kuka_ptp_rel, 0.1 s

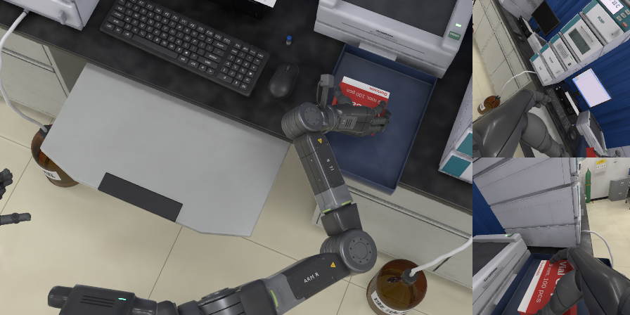R joints 17 67 1 91 8 -97 142, 419 -727 215, 54 -53 -65, -70 -71 0, 96, tips 17 -19 120, 21 93 126, 4 108 125, -13 115 116, -28 112 96. L joints 43 43 -14 138 62 -65 114, 420 79 403, 12 -99 -11, -96 -14 24, 96, tips 15 12 123, 21 -106 124, 4 -106 125, -13 -107 122, -28 -104 102. Torso joints 237. Camera -182 -157 1925, 32 -13 -94, -37 -93 0

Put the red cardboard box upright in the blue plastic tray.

R: PTP_REL {A1 -0.18, A2 -0.89, A3 -0.30, A4 -2.30, A5 -0.92, A6 1.64, A7 1.08}
R: GRIP(89.7)
